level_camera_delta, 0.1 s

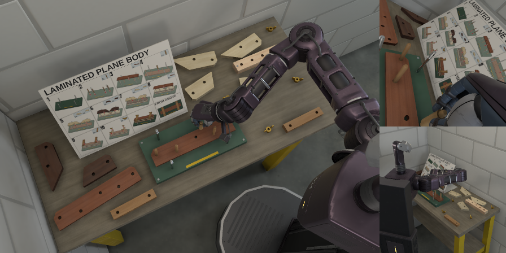R 49 1051 406, 0 100 1, -93 0 36, 7, tips 13 27 105, 20 47 106, 5 47 105, -8 36 47, -18 35 43. Base. Camera 1177, 1 94 35, 100 -1 0

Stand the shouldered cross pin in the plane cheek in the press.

R488524487500497501493t501509498i499494498m500496498r499500500l500500500 B500500500
